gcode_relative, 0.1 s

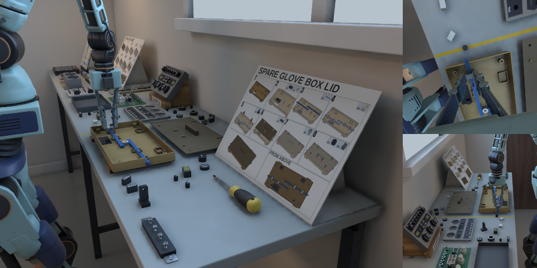R 315 91 57, 0 1 -100, 100 0 0, 23. Base. Camera 87 -1110 422, 41 85 -33, 90 -44 -1

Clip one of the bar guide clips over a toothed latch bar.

G91 G1 X0.1 Y0.0 Z-1.0 A0.0 B0.0 C0.0 S0.4
